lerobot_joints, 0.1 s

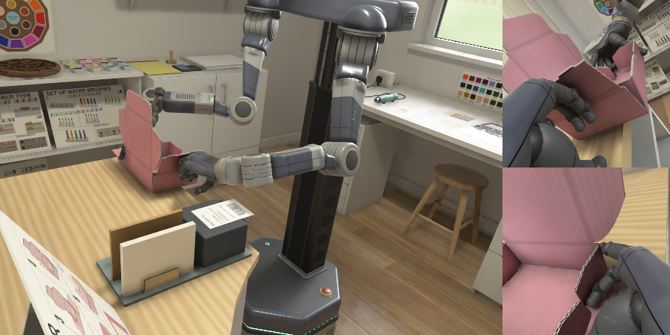R joints -30 30 68 76 36 -84 -23, 543 -117 842, -4 81 -58, 100 6 1, 96, tips 13 -26 116, 23 132 109, 4 61 123, -9 33 67, -19 34 63. L joints 36 34 -35 65 86 -81 -82, 537 124 869, 14 -50 -86, -23 83 -52, 37, tips 15 -21 124, 24 -73 125, 6 -72 125, -10 -40 66, -22 -39 60. Torso joints 585. Base. Camera 1049 942 1389, -59 -68 -43, -78 61 10
{"right_j1.pos": -29.7, "right_j2.pos": 29.5, "right_j3.pos": 67.8, "right_j4.pos": 75.9, "right_j5.pos": 36.0, "right_j6.pos": -84.3, "right_j7.pos": -23.0, "right_grip.pos": 100, "right_thumb_x.pos": 13.4, "right_thumb_y.pos": -26.4, "right_thumb_z.pos": 116.5, "right_index_x.pos": 23.4, "right_index_y.pos": 132.0, "right_index_z.pos": 109.0, "right_middle_x.pos": 3.7, "right_middle_y.pos": 61.2, "right_middle_z.pos": 123.3, "right_ring_x.pos": -8.9, "right_ring_y.pos": 32.8, "right_ring_z.pos": 67.3, "right_little_x.pos": -19.4, "right_little_y.pos": 34.1, "right_little_z.pos": 62.6, "left_j1.pos": 35.9, "left_j2.pos": 34.1, "left_j3.pos": -35.5, "left_j4.pos": 65.4, "left_j5.pos": 86.2, "left_j6.pos": -81.0, "left_j7.pos": -82.1, "left_grip.pos": 38, "left_thumb_x.pos": 15.2, "left_thumb_y.pos": -20.7, "left_thumb_z.pos": 124.4, "left_index_x.pos": 23.8, "left_index_y.pos": -73.2, "left_index_z.pos": 125.2, "left_middle_x.pos": 6.1, "left_middle_y.pos": -71.5, "left_middle_z.pos": 125.0, "left_ring_x.pos": -9.8, "left_ring_y.pos": -40.2, "left_ring_z.pos": 66.5, "left_little_x.pos": -21.6, "left_little_y.pos": -38.9, "left_little_z.pos": 59.9, "t1.pos": 585.2, "forward.pos": 0.0, "left.pos": 0.0, "turn_left.pos": 0.0}

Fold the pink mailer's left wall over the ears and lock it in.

{"right_j1.pos": -29.7, "right_j2.pos": 29.5, "right_j3.pos": 67.8, "right_j4.pos": 74.6, "right_j5.pos": 35.6, "right_j6.pos": -84.0, "right_j7.pos": -23.1, "right_grip.pos": 100, "right_thumb_x.pos": 14.4, "right_thumb_y.pos": -26.4, "right_thumb_z.pos": 116.5, "right_index_x.pos": 24.4, "right_index_y.pos": 132.0, "right_index_z.pos": 108.0, "right_middle_x.pos": 4.7, "right_middle_y.pos": 73.3, "right_middle_z.pos": 127.3, "right_ring_x.pos": -9.7, "right_ring_y.pos": 32.8, "right_ring_z.pos": 66.9, "right_little_x.pos": -19.2, "right_little_y.pos": 34.8, "right_little_z.pos": 63.4, "left_j1.pos": 35.8, "left_j2.pos": 34.3, "left_j3.pos": -35.5, "left_j4.pos": 65.1, "left_j5.pos": 86.2, "left_j6.pos": -80.9, "left_j7.pos": -82.1, "left_grip.pos": 39, "left_thumb_x.pos": 15.3, "left_thumb_y.pos": -20.9, "left_thumb_z.pos": 124.4, "left_index_x.pos": 23.8, "left_index_y.pos": -73.0, "left_index_z.pos": 125.2, "left_middle_x.pos": 6.2, "left_middle_y.pos": -71.9, "left_middle_z.pos": 124.9, "left_ring_x.pos": -9.8, "left_ring_y.pos": -40.2, "left_ring_z.pos": 66.6, "left_little_x.pos": -21.4, "left_little_y.pos": -38.9, "left_little_z.pos": 60.0, "t1.pos": 584.7, "forward.pos": -0.1, "left.pos": -0.2, "turn_left.pos": 0.0}
